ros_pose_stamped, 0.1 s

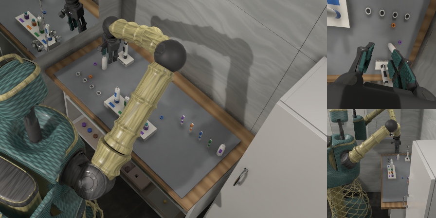R 713 118 195, 8 10 -99, 46 88 12, 46. Base. Camera -406 -568 1688, 54 17 -82, 47 -88 13
pose: {position: {x: 0.7125, y: 0.1179, z: 0.1949}, orientation: {x: 0.238, y: 0.969, z: 0.057, w: 0.027}}
gripper: {position: 0.0463}
base: {forward: 0.0000, left: 0.0000, turn_left: 0.000}

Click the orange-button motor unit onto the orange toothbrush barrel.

pose: {position: {x: 0.7316, y: 0.1432, z: 0.1846}, orientation: {x: 0.432, y: 0.899, z: 0.073, w: 0.018}}
base: {forward: 0.0001, left: 0.0000, turn_left: 0.000}
